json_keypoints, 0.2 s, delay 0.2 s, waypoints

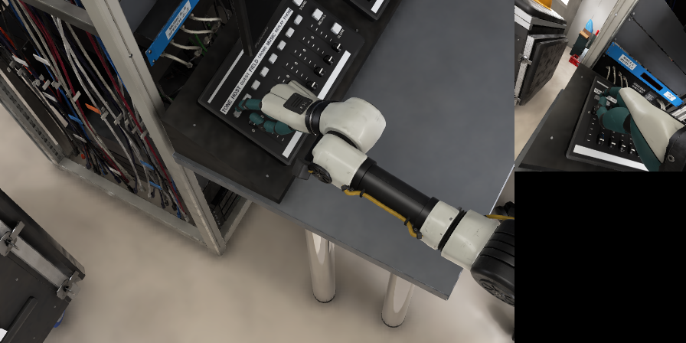R 755 -336 836, 34 0 -94, 93 -16 34, 0, tips 33 78 94, 29 110 121, 5 41 64, -10 38 59, -22 37 55. Camera 358 150 2033, 28 -30 -91, -86 -50 -10
{"arm": {"points": [713.5, -336.0, 949.0, 745.5, -334.0, 832.9, 764.0, -337.1, 839.7], "thumb": [33.0, 77.7, 94.0], "index": [28.7, 109.6, 121.0], "middle": [5.4, 40.6, 64.1], "ring": [-9.6, 37.8, 58.7], "little": [-21.8, 37.3, 54.5]}}

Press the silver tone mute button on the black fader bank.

{"arm": {"points": [719.0, -336.8, 939.6, 750.2, -334.9, 823.3, 768.8, -337.8, 830.0], "thumb": [32.5, 79.0, 95.4], "index": [28.5, 109.9, 121.2], "middle": [5.4, 40.2, 64.7], "ring": [-9.7, 37.4, 59.1], "little": [-21.5, 37.5, 54.8]}}
